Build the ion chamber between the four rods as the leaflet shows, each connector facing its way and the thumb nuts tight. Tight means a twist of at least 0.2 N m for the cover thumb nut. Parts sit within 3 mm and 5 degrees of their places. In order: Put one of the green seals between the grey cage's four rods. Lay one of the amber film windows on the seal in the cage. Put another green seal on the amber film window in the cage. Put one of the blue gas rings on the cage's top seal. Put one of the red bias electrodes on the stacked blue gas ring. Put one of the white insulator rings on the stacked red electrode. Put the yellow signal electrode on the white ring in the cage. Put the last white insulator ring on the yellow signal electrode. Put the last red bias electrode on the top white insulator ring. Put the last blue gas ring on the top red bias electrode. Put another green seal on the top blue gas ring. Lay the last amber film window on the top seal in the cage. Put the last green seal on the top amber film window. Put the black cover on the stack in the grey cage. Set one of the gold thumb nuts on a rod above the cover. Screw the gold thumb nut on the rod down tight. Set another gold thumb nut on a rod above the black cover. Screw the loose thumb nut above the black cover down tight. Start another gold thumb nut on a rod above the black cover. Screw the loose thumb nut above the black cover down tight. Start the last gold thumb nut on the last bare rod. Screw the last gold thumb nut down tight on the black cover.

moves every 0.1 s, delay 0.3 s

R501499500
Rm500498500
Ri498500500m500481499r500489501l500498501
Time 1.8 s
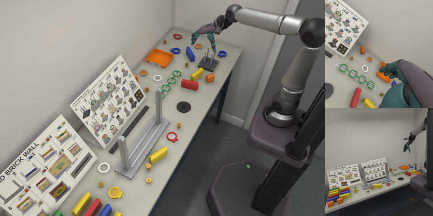C550 R549720535500600500414500551096t515488623i521606624m504606625r487607622l472604602e631648459

Ri496500500m500456485r500458494l502476507
Ri495500500m502446462r502437467l506446496
Rm502460457r503451448l507440468
Ri498500500m502484470l505463455
Rl501490466
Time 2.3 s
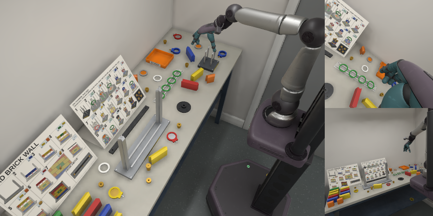C550 R549720535500600500414500551086t515488623i518605624m504571617r487575620l473588608e631648459

R501500500m500499494l500500486
Rm500500496r500500495l500501494
Rm500500497 B504497500
Rr500500498 B514490500
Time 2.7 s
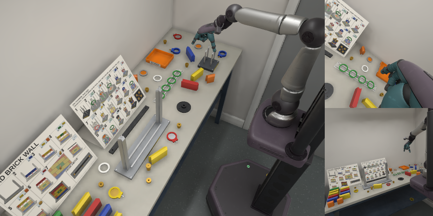C550 R549720535500600500414500551072t515488623i515605624m506544578r490540571l478538564e631648459

Rr500500499 B527480500
B537471500
B543466499
B543467499
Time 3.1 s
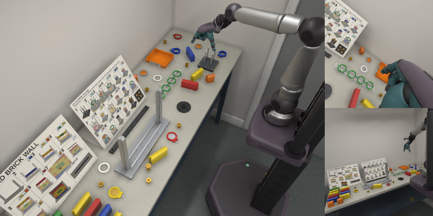C550 R548720538500600500414500551072t515488623i515605624m506544575r490540567l479539560e629648461

B538471500
B528479500
B515489500
hold
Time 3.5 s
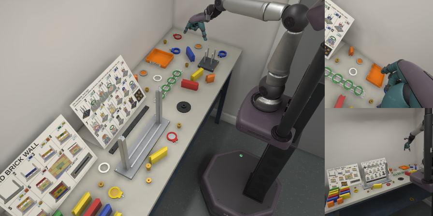C550 R539720561500600500414500551072t515488623i515606624m506544575r490540566l479539560e622648481

hold
hold
hold
hold
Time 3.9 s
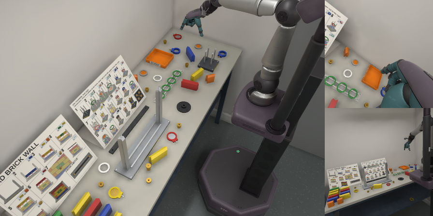C550 R537720567500600500414500551072t515488623i515606624m506544575r490540566l479539560e618648490

hold
hold
hold
R501502500
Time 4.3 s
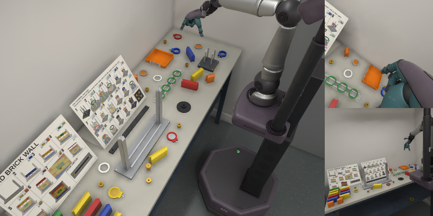C550 R536720566500600500414500551072t515488623i515606624m506544575r490540566l479539560e618648490

R501510500e500509500
R501519500e500518500
R501526500e500526500
R501526500e500529500
R501521500e500525499
hold
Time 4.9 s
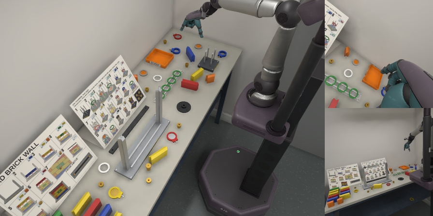C550 R536723566500600500414500551072t515488623i515606624m506544575r490540566l479539560e618650490

hold
hold
hold
R500509502498503501500t500502501i500498501
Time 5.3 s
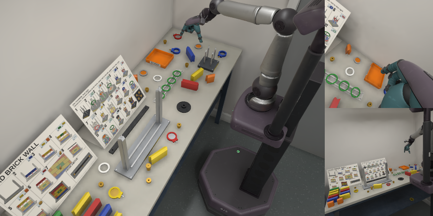C550 R536730566500600500414500551072t515488623i515606624m506544575r490540566l479539560e618658490

R498517505496507503500t500512501i500489501
R497524508494512504500t500512501i500488501
R497525509494517505500t500513501i500487500
R497524509494520505500i500495500
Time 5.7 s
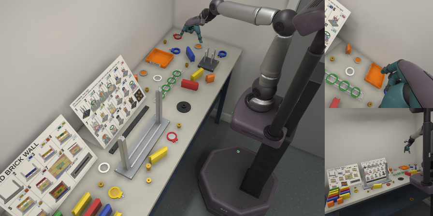C550 R536730566500600500414500552072t515488623i515605624m506544575r490540566l479539560e618658490

R497523507495523505500t500505498i500494500
R497521507496524505500t499500500i500493500
R498520506496524505500t500511500i500483499m500500497r500501498l500500498
R498519505497524505500t500506500i500495500m500500499r500501500l500500499
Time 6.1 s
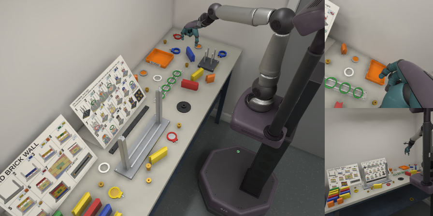C550 R535738569495600494423500564049t515503625i515590625m506544575r490540566l479539560e615658493

R498518505497525505500t500501499i499505500m500500501l501500500
R498518504498525505500t500496500r500500501
R498517505498525505500i500506500m500500501l500500501
R498518505498525506500
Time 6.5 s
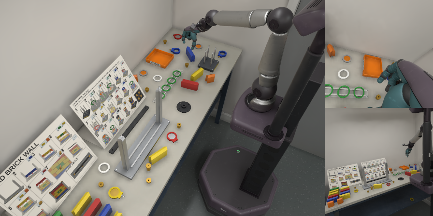C550 R534745571488599491442500582035t515511625i515577625m506544573r490540565l478539559e613659495

R498518505499525506500
R498519505499525506500
R498520505499525507500
R497523506499525508500
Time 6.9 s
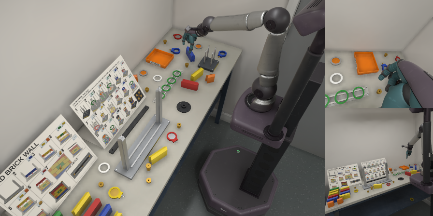C550 R532750572481598493466500594043t515507625i515586625m506544575r490541566l479539560e610659496

R496527507500524509500e471506502
R495536510501519512500
R494545513501512514500
R494547513501501515500
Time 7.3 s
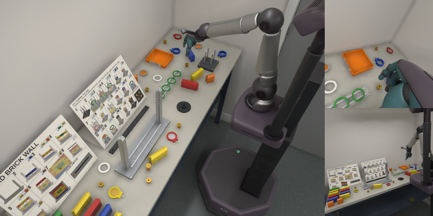C550 R531757574473596498492500600043t515507625i515587625m506544575r490541566l478539560e604660496

R494544512500490513500
R496536509499482511500e432533491
R497528509499478510500
R498524509499477509500
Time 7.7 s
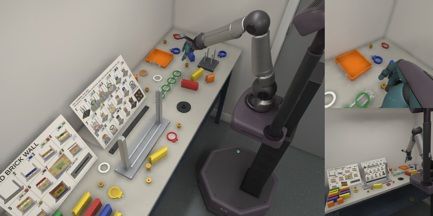C550 R529769578461592504507499600043t515507625i515587625m506544575r490541566l478539560e590664497

R498522510499476509500
R498522510499476508500
R497523510498476508500
R497524509498476508500
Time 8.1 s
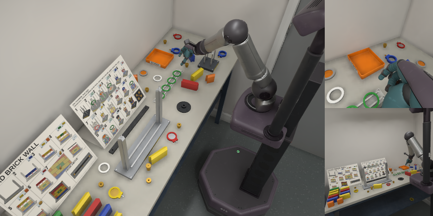C550 R526780581451587494487499599043t515507625i515587625m506544575r490541566l478539560e571674497

R497526510497476508500e483535550
R497528510496478508500
R497530510495480508500
R497531508495486509500
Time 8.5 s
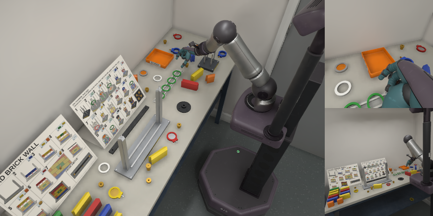C550 R525787583448583480462499592043t515507625i515587625m506544575r490541566l478539560e564682509

R498529507495491508500
R499521504496496506500
R500512502
hold
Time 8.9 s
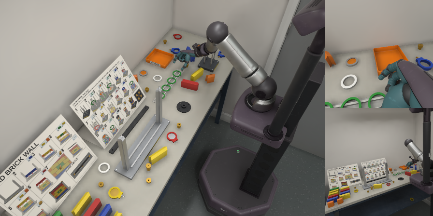C550 R524796586447577464443499582043t515507625i515587625m506544575r490541566l478539560e560693524

hold
hold
hold
hold
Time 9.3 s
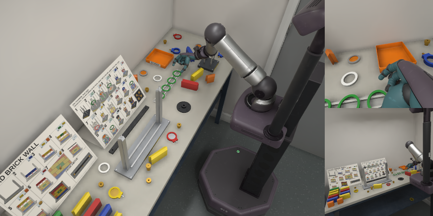C550 R523801587445573460440498580043t515507625i515587625m506544575r490541566l478539560e560699531

hold
hold
R501499499
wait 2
R501507500
R500514500
R500522499
R500524499
R501522499
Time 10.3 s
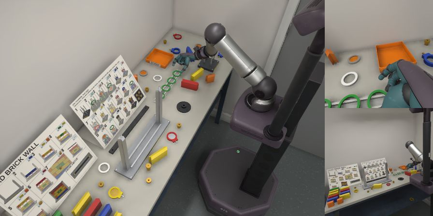C550 R523801587445573460440498580043t515507625i515587625m506544575r490541566l478539560e560699531

R501519499
hold
R501506500
hold
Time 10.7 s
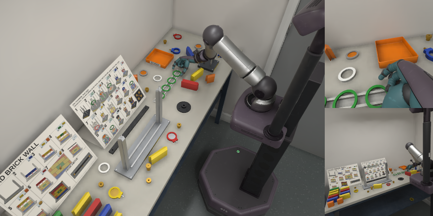C550 R523808587445573460440498580043t515507625i515587625m506544575r490541566l478539560e558704534

Rt500505500i500494500
Rt500510500
Rt500504500i500494500
Rt500503499i500495500
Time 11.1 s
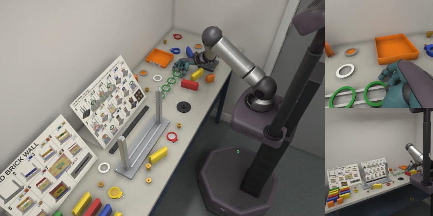C550 R523811587445573460440498580043t515507625i515587625m506544575r490541566l478539560e558706535

Rt500500499i500497500
Rt500505500i500494500m500500498r500500498l501500498
Rt501509499i501491499m500500497r500500497
Rt501509499i501491499m500500497l501500497
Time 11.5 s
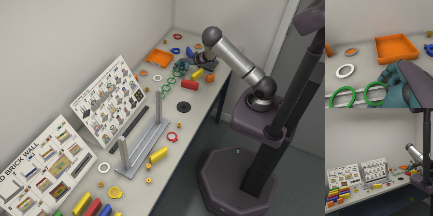C550 R523811587445573460440498580034t515513625i515580625m506544575r490541566l478539560e558707535

Rt501512498i501488498m500500497r500500497l501500497
Rt500508499i500492499m500500497r500500497
Rt500505500i500496500m500500497r500500497l500500498
Rt500502500m500500497r500500497l500500498
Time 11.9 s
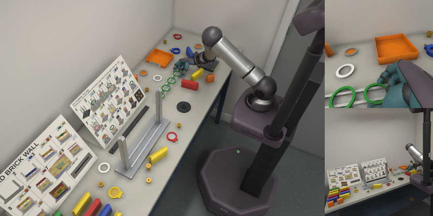C550 R523811587445573460440498580026t515518624i516574625m506544572r490540564l479539558e558707535

Ri500499500m500500497r499501498l500501499
Ri500499500m500500499r499501500l500501500
Rt499500500m500500502r500501502l500501501
R501498499i500500501m500500503l500500502
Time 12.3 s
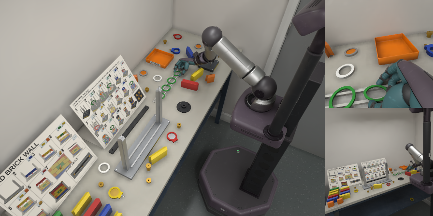C550 R523811587445573460440498580021t515522624i515570625m506544567r490540559l479539554e558707535

R501487499m500500504r500500503l500500502e500494494
R502474500500499500500t500500501i500499500l500499502e503484490
R507458503499498499500i500499499m500500502r500499502l500499502e509474487
R515447508498496498500m500500502e516468489
R527442513497495497500r500500501e521468494
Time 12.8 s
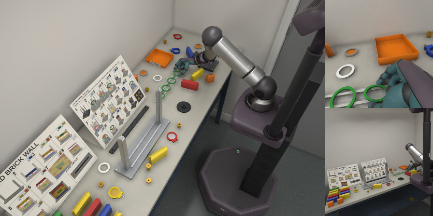C550 R523810587445573460440498580022t515521624i515572626m506544570r490541562l478540556e558706535

R537442519496495497500r500500501l501500501e524472500
R547446523495495496500
R553452526495494496500
R558459528495494496500m500500501
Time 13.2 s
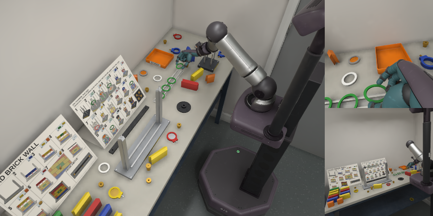C550 R528794589448573456437501577024t515520625i515572625m506544572r490540564l478539558e562697531

R562465530496494496500
R565473531496494496500
R567481532496494496500
R565489531495494496500
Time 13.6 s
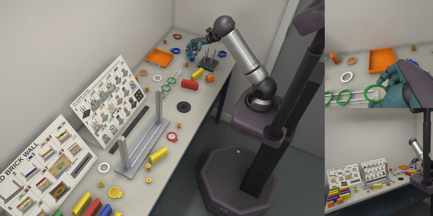C550 R544780597453573450433507573024t515520625i515572625m506543573r490540565l479539558e570691534

R560496529496495496500
R548504522497496497500
R536510516498497498500
R521510509
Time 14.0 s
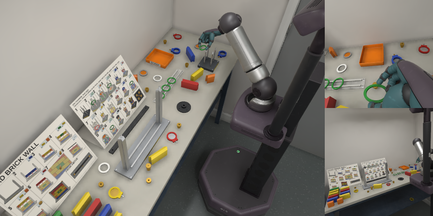C550 R564774606460573444429514569024t515520625i515572625m506543573r490540565l479539558e578693543

R511507504499498499500
hold
hold
R501499499500500500500
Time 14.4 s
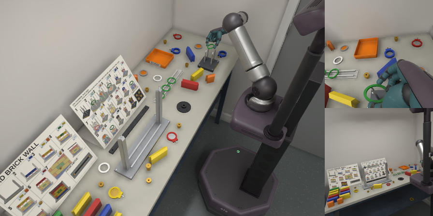C550 R575777611463572441427517566024t515520625i515572625m506543573r490540565l479539558e584699552

hold
hold
hold
R500499498
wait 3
R500502499501500501500
R500505499
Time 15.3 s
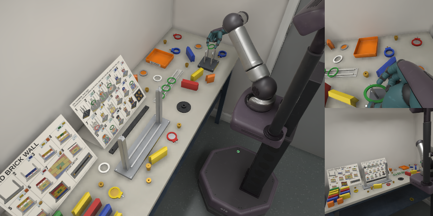C550 R576777611464572441426517566024t515520625i515572625m506543573r490540565l479539558e585700553

R500507499502501501500
R500508499501501501500
R500509499
R500511499
R501512499
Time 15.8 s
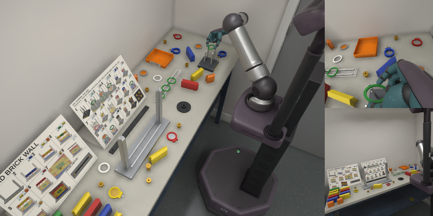C550 R576778611463572441426516566024t515520625i515572625m506543573r490540565l479539558e585700553

R502511498
R502510498
R501508498
R501506499
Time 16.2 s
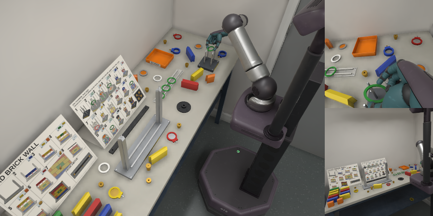C550 R576782611463572442427516566024t515520625i515572625m506543573r490540565l479539558e585702554

hold
R500502500
R499501500
R498501500
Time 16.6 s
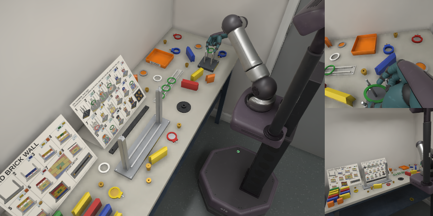C550 R576785611463572442427516566024t515520625i515572625m506543573r490540565l479539558e584703555

hold
R499502500
R500503499
R502503498502500502500
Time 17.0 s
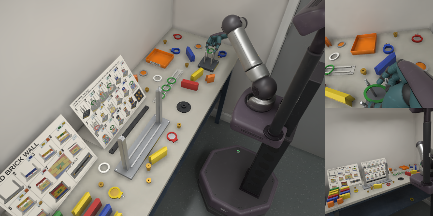C550 R576785612463572442427516566024t515520625i515572625m506543573r490540565l479539558e584704555

R503503497504500505500
R503504497507500508500
R503505498509500510500
R502507498508500509500
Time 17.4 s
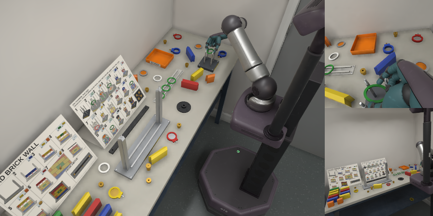C550 R575786612462572442427515566024t515520625i515572625m506543573r490540565l479539558e584704556

R502509498507500507500
R501515498
R501522498
R501528498
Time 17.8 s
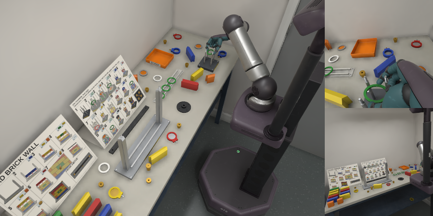C550 R576788611456573448426503567024t515520625i515572625m506543573r490540565l479539558e587704557

R501531499
R501532499
R501532499
R501530499
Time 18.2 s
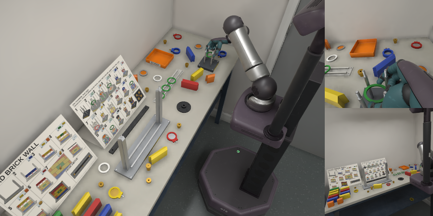C550 R576794611454573450426498567024t515520625i515573625m506544573r490540565l479539558e587707559

R501525499
R501517499
hold
hold
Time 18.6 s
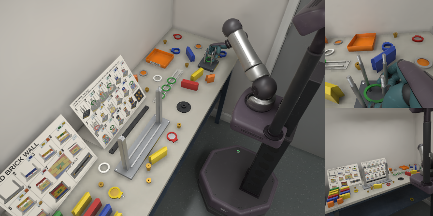C550 R576804611454573450426498567024t515520625i515573625m506544573r490540565l479539558e588713562

hold
hold
Rt500501500i500499500
Rt499500500i500499500
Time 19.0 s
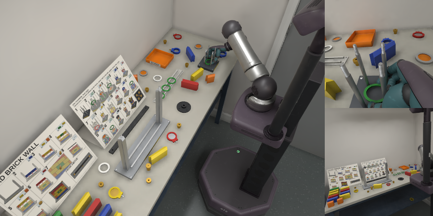C550 R576808611454573450426498567024t515520625i515574625m506544573r490540565l479539558e588716563

Rt500498500i500502500
Rt500495500i500504500
Rt500487500i500511500
Rt499486499i500512500m500500501r500500501l500500501
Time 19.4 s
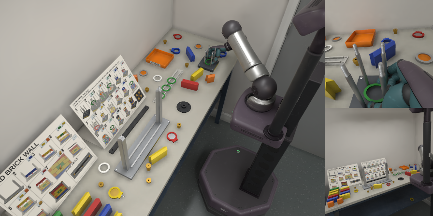C550 R576808611454573450426498567025t515520625i515574625m506544573r490540565l479539558e588716563

Rt499488499i500506500
Rt499493499
R500493499
R500481499t500502500
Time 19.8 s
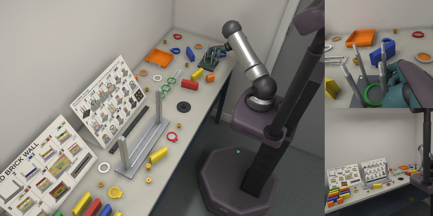C550 R576808611454573450426498567043t515507625i515586625m506544574r490540565l479539559e588716563

R500468499t500505500
R500459498e496477488
R500454498
R501452498
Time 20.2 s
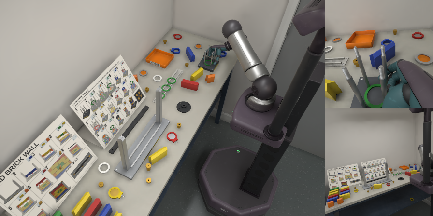C550 R576806612454573450426498567046t515504624i515586625m506544574r490540566l479539559e588715563

R501451499
R501451499
R499452503500502501500t500505500i500495500
R498454510500505501500
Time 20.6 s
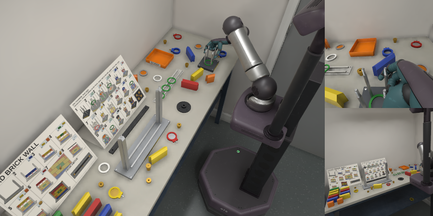C550 R576792611454574451426498567043t515507624i515586625m506544574r490540566l479539559e587707559

R495462523499511501500t500505500i500495500
R491476540499517500500t500503500i500497500
R488490554499522500500t500508500i500493500m500500498r500500498l500501498
R486502562499525501500t500501501i500498500m500500501r500500501l500501500
